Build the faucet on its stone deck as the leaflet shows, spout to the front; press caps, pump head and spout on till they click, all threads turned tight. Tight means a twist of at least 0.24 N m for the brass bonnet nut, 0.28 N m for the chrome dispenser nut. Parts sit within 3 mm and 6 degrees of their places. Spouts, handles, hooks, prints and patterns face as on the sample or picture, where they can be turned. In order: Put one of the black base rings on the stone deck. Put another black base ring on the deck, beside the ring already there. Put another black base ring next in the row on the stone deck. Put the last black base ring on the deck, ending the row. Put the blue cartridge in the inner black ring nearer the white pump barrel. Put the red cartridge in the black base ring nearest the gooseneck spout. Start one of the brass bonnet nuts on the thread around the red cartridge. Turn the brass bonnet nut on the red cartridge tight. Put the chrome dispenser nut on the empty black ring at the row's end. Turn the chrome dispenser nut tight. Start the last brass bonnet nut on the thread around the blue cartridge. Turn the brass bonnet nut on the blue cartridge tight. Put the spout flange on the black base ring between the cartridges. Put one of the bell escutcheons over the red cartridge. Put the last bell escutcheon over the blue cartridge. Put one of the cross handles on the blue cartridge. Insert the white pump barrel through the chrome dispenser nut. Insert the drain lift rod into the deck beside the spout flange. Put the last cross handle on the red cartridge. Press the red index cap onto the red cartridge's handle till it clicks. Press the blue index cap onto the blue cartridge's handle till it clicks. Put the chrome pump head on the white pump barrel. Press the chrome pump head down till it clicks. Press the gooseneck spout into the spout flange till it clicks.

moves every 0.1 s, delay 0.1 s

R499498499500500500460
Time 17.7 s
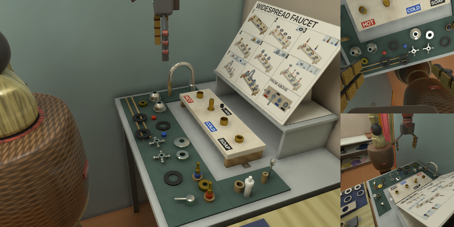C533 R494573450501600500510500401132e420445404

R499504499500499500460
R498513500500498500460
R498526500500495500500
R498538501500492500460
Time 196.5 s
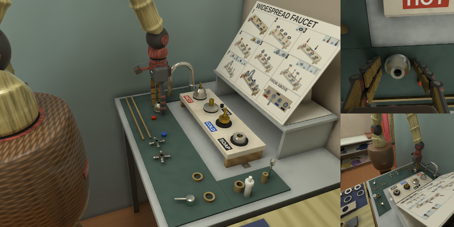C533 R488642483501600500533499406068e448484443

hold
hold
hold
hold
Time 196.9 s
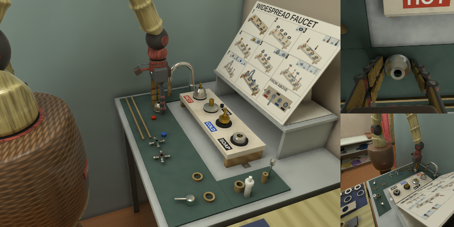C533 R488642483501600500533499406054e449484444

hold
hold
R500489498500500500494
R504480495
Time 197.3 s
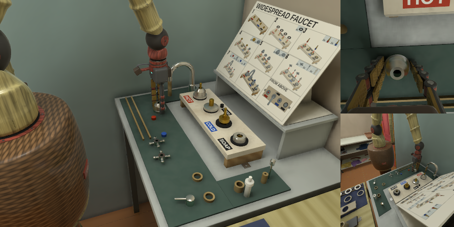C533 R488641483501600500533499406053e448483443

R515472488
R525470480
R533471475
R537474472
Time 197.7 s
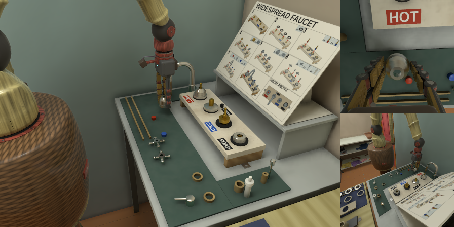C533 R498630476501600500533500406053e449477435

R538474471500500500500
R538473471
R538473471
R538474471
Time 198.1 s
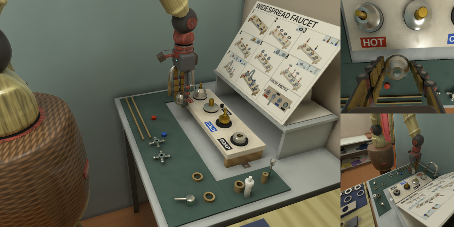C533 R513621465500600501533501406053e453474427

R538475471
R538475471
R539477470
R539481470
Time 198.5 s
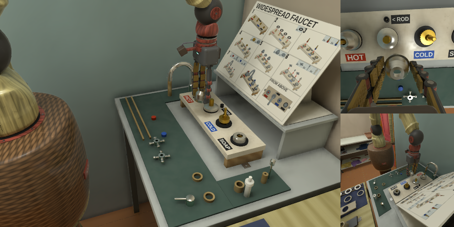C533 R530611452500600501533500406053e457472419

R536488472
R531495476
R520504484
R509508492
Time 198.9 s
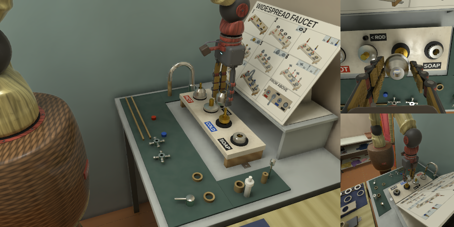C533 R545609440500600500533500406053e466475413

R502505497
hold
hold
hold
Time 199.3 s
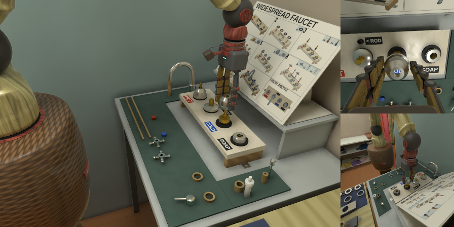C533 R546610440501600500533500406053e467476413

R499502498
R500505498
R500507499
R499506499
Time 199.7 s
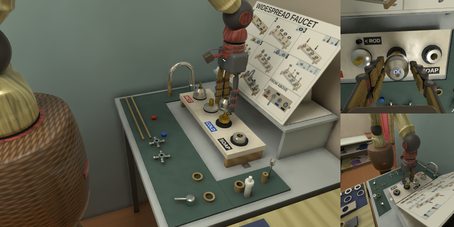C533 R546613440501600500533500406053e467477413

R498509499
R498511499
R499513499
R500512499
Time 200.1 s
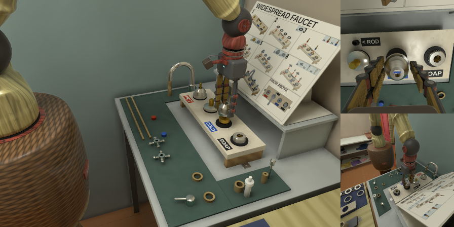C533 R546618440501600500533500406053e469480413

R499512499
R498512499
R498511499
R499508499
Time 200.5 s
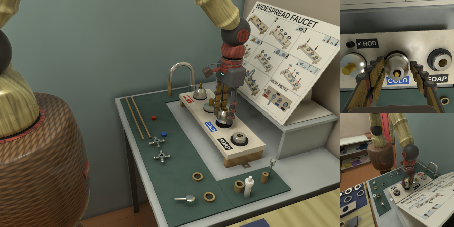C533 R546625440500600500533500406053e472484414

R499506499
R499504499
hold
hold
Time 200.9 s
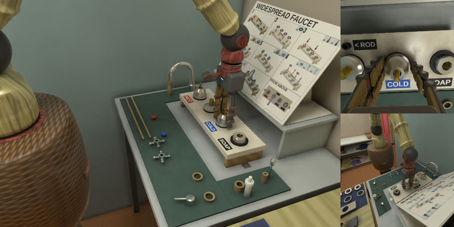C533 R546628440501600500533500406053e473486415

R499499499501500500511
hold
hold
hold
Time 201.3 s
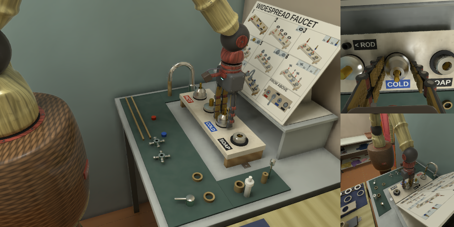C533 R546628440501600500533500406053e473486415

hold
R499498498500500500500
hold
R499498499
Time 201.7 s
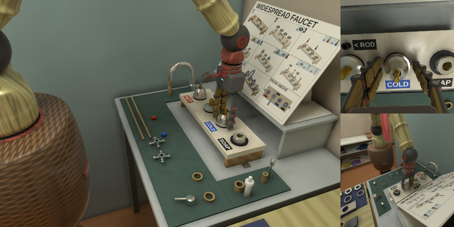C533 R546628440501600500533500406064e473486415

hold
hold
R499489499
R499479499
R499466499
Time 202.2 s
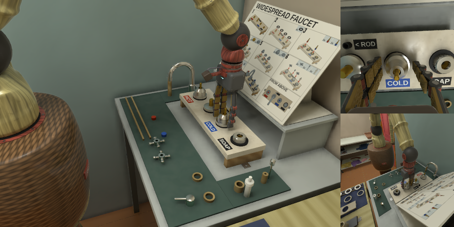C533 R546624440501600500533500406064e472483414

R498461499500500500506
R496462497500499500500
R490471494500497501500
R481485488500491501500
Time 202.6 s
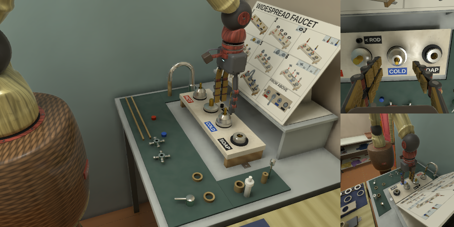C533 R545611439501600500534500406064e467477412

R473497484500486500500
R470505483500483500500
R474508485500482500500
R476511486500482501500
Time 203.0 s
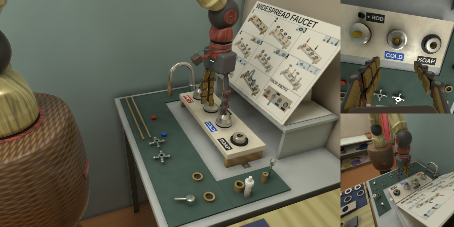C533 R534610433501600501554500416070e460470409

R478511487500482501500
R478510487500482500500
R479509487500482500500
R479509488500482500500
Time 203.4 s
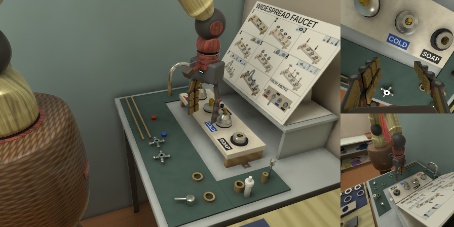C533 R525616428500600501574500433070e457469407

R479509488500482500500
R479509488500482500500
R479509488500483500500
R479509488500483500500
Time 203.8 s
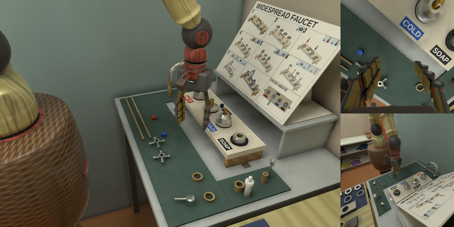C533 R516620423500600501590500456070e454468405

R480509488500482500500
R478510487500482500500
R478510487500482500500
R476511487500482500500
